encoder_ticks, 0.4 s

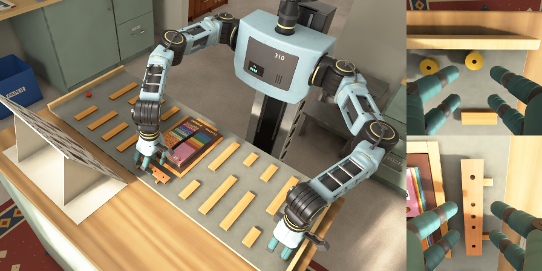R joints 96 10 -104 47 103 -85 36, 608 -102 60, 0 0 -100, 100 0 0, 35, tips 18 -26 131, 19 25 131, -19 25 131, -19 -25 131. L joints 88 47 -87 63 -92 91 16, 580 359 55, -1 -1 -100, 100 0 -1, 32, tips 19 24 131, 19 -24 131, -19 -24 131, -19 24 131. Torso joints 654. Base. Camera 1046 395 862, -57 -40 -71, -62 78 6
3141,2164,863,2587,3221,1085,2458,35,18,-26,131,19,25,131,-19,25,131,-19,-25,131,3045,2583,1061,2767,1003,3079,2231,32,19,24,131,19,-24,131,-19,-24,131,-19,24,131,654,0,0,2048

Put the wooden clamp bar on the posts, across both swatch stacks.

3109,2178,861,2610,3203,1123,2461,26,18,-19,131,19,19,131,-19,19,131,-19,-19,131,3013,2582,1053,2770,991,3039,2235,25,19,18,131,19,-19,131,-19,-19,131,-19,19,131,654,0,0,2048
